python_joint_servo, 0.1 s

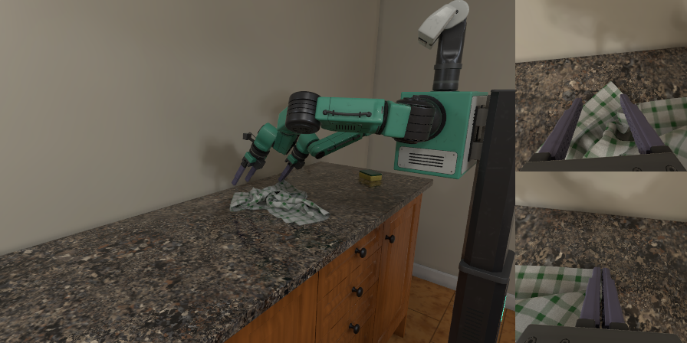R joints 82 21 -108 73 51 -51 -106, 670 -85 34, 59 0 -81, 0 -100 0, 2. L joints 97 32 -121 83 63 -44 -110, 673 165 77, 59 0 -81, 0 -100 0, 60. Torso joints 829. Camera -171 1014 405, 65 -72 -24, -75 -67 0
right.servo_j([1.429, 0.372, -1.888, 1.280, 0.887, -0.887, -1.858])
right.gripper.move(0.002)
left.servo_j([1.697, 0.565, -2.117, 1.445, 1.091, -0.768, -1.927])
left.gripper.move(0.060)
torso.move(0.829)

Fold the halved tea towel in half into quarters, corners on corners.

right.servo_j([1.429, 0.371, -1.888, 1.279, 0.888, -0.887, -1.858])
left.servo_j([1.676, 0.575, -2.119, 1.433, 1.078, -0.700, -1.982])
left.gripper.move(0.054)
